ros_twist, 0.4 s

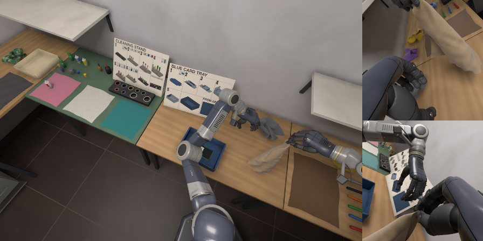R 514 -32 348, 20 45 -87, 36 80 49, 0, tips 16 48 121, 22 56 126, 5 49 123, -12 49 122, -27 51 109. L 569 143 262, 2 -14 -99, -18 97 -15, 43, tips 15 -18 125, 21 -76 125, 4 -76 125, -13 -77 122, -28 -79 109. Base. Camera 61 334 1004, 48 15 -86, 37 -93 5

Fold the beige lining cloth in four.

right_twist: {linear: {x: 0.014, y: 0.002, z: 0.024}, angular: {x: -0.32, y: 0.14, z: -0.20}}
right_gripper: {position: 0.000}
right_thumb: {thumb_x: 0.000, thumb_y: 0.000, thumb_z: 0.000}
right_index: {index_x: 0.000, index_y: 0.000, index_z: 0.000}
right_middle: {middle_x: 0.000, middle_y: 0.000, middle_z: 0.000}
right_ring: {ring_x: 0.000, ring_y: 0.000, ring_z: 0.000}
right_little: {little_x: 0.000, little_y: 0.000, little_z: 0.000}
left_twist: {linear: {x: 0.011, y: -0.006, z: -0.006}, angular: {x: 0.03, y: 0.01, z: -0.13}}
left_gripper: {position: 0.043}
left_thumb: {thumb_x: 0.000, thumb_y: 0.000, thumb_z: 0.000}
left_index: {index_x: 0.000, index_y: 0.000, index_z: 0.000}
left_middle: {middle_x: 0.000, middle_y: 0.000, middle_z: 0.000}
left_ring: {ring_x: 0.000, ring_y: 0.000, ring_z: 0.000}
left_little: {little_x: 0.000, little_y: 0.000, little_z: 0.000}
cmd_vel: {linear: {x: 0.000, y: 0.000}, angular: {z: 0.000}}
